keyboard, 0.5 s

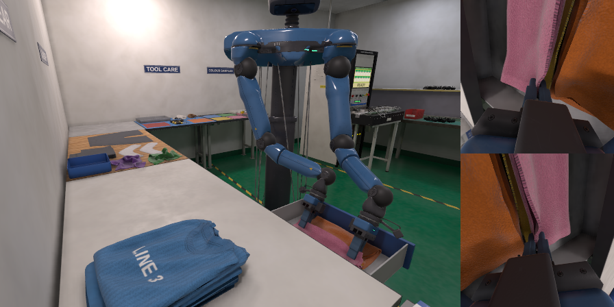R 302 572 844, -44 85 -28, -71 -52 -47, 8. L 418 571 665, -44 85 -29, 71 53 47, 8. Base. Camera 1278, 0 29 96, 100 1 0

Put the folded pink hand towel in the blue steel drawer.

R> d7 f6 w4 x1 L> d7 f6 w5 x2
